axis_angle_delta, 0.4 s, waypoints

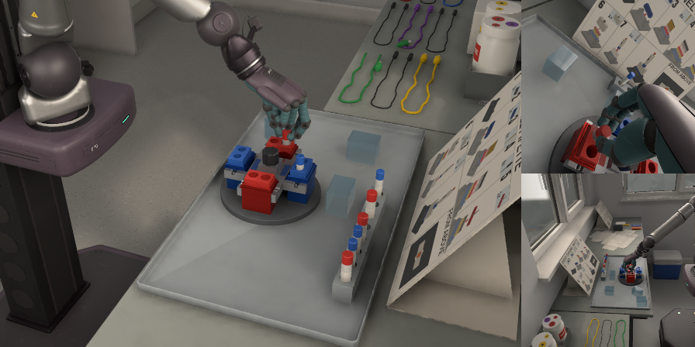R 533 51 111, 4 1 -100, 100 1 4, 10, tips 15 34 124, 24 59 125, 7 59 124, -10 43 56, -22 42 51. Base. Camera 882 -968 778, -30 76 -58, 93 36 -1

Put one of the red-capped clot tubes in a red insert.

position: 0.0 0.0 -0.1; rotation: -0.53 0.49 -0.69 0.1; gripper: 0.9; thumb: 0.0 -0.1 0.0; index: 0.0 0.1 0.0; middle: 0.0 0.1 0.0; ring: 0.0 0.0 0.0; little: 0.1 -0.1 0.1
base: 0.0 0.0 0.0
